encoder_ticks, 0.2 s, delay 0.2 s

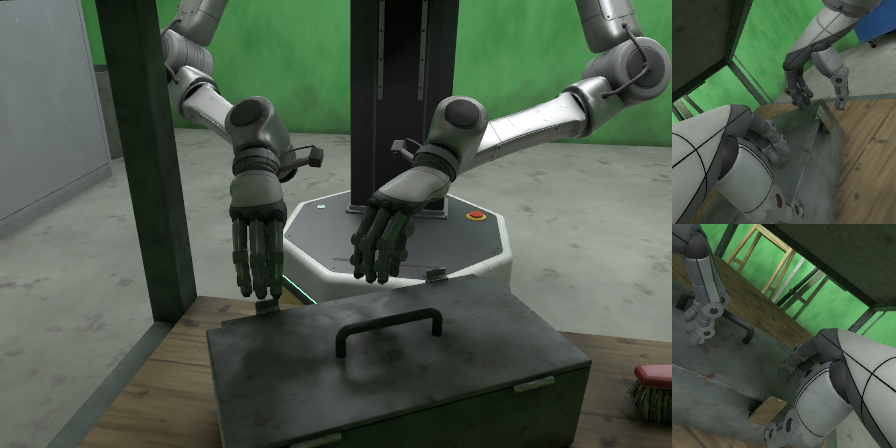R joints 16 30 -57 91 -25 -40 71, 595 -106 156, 33 9 -94, 91 25 34, 53, tips 13 16 134, 25 85 136, 6 85 135, -11 86 131. L joints 15 27 -63 95 -26 -39 67, 534 27 156, 31 -16 -94, -84 42 -34, 53, tips 13 -16 134, 25 -85 136, 6 -85 135, -11 -86 131. Torso joints 487. Camera 1163 96 506, -89 -18 -41, -19 98 -1
2230,2385,1403,3084,1766,1598,2857,53,13,16,134,25,85,136,6,85,135,-11,86,131,2219,2360,1326,3134,1747,1605,2812,53,13,-16,134,25,-85,136,6,-85,135,-11,-86,131,487

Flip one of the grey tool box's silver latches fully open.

2224,2368,1411,3048,1746,1624,2865,53,12,16,134,25,86,136,6,85,135,-11,86,131,2198,2330,1348,3058,1701,1666,2829,53,12,-16,134,25,-85,136,6,-85,135,-11,-86,131,487
